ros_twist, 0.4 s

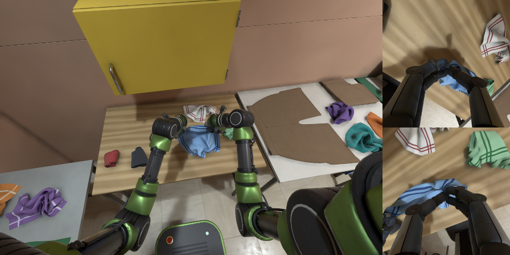R 564 -195 963, 35 -1 -94, -38 -91 -14, 0, tips 0 -5 143, 12 6 145, -12 5 145. L 581 -23 951, 30 -1 -96, 65 -73 21, 0, tips 0 4 142, 12 -6 145, -12 -3 144. Base. Head -9 54. Camera 105 -12 1654, 57 -9 -82, -15 -99 0

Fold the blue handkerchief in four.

right_twist: {linear: {x: -0.035, y: 0.049, z: 0.085}, angular: {x: 0.02, y: -0.19, z: -0.09}}
right_gripper: {position: 0.000}
right_thumb: {thumb_x: 0.000, thumb_y: 0.000, thumb_z: 0.000}
right_index: {index_x: 0.000, index_y: 0.000, index_z: 0.000}
right_middle: {middle_x: 0.000, middle_y: 0.000, middle_z: 0.000}
left_twist: {linear: {x: -0.047, y: 0.055, z: 0.100}, angular: {x: 0.03, y: -0.25, z: -0.09}}
left_gripper: {position: 0.000}
left_thumb: {thumb_x: 0.000, thumb_y: 0.000, thumb_z: 0.000}
left_index: {index_x: 0.000, index_y: 0.000, index_z: 0.000}
left_middle: {middle_x: 0.000, middle_y: 0.000, middle_z: 0.000}
cmd_vel: {linear: {x: 0.000, y: 0.000}, angular: {z: 0.000}}
head: {pan: 0.00, tilt: 0.00}
